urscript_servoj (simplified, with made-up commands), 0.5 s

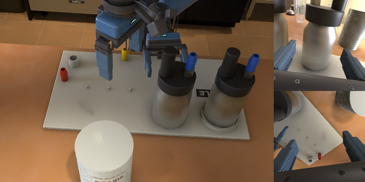R joints -16 69 44 0 -112 135, 714 -34 269, 0 0 -100, 88 -48 0, 94. L joints -33 -4 99 -78 -45 -101, 576 81 108, 98 19 -9, 19 -98 0, 94. Torso joints 775. Camera 1193 20 736, -65 -2 -76, -9 99 5
right: servoj([-0.2782, 1.1959, 0.7631, 0.0035, -1.9588, 2.3519])
right: rq_move(1)
left: servoj([-0.5690, -0.0753, 1.7209, -1.3693, -0.7774, -1.7701])
left: rq_move(0)
set_torso([0.775])

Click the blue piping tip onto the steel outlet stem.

right: servoj([-0.2715, 1.1949, 0.7592, 0.0037, -1.9541, 2.3540])
